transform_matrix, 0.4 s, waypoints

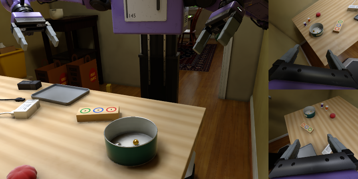R 527 -235 1010, 32 67 -66, 92 -38 6, 94. L 444 296 1003, 69 -33 -64, -66 -64 -39, 94. Camera 1074 319 1126, -85 -35 -39, -36 93 -5
right matrix: 0.210 0.922 0.324 0.527 0.633 -0.381 0.674 -0.235 0.745 0.064 -0.664 1.010; gripper: 0.094
left matrix: 0.287 -0.661 0.694 0.444 -0.693 -0.643 -0.326 0.296 0.661 -0.387 -0.643 1.003; gripper: 0.094

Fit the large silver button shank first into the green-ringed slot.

right matrix: 0.211 0.922 0.324 0.527 0.633 -0.381 0.674 -0.235 0.745 0.063 -0.664 0.960
left matrix: 0.288 -0.661 0.693 0.444 -0.692 -0.644 -0.326 0.296 0.661 -0.386 -0.643 0.952
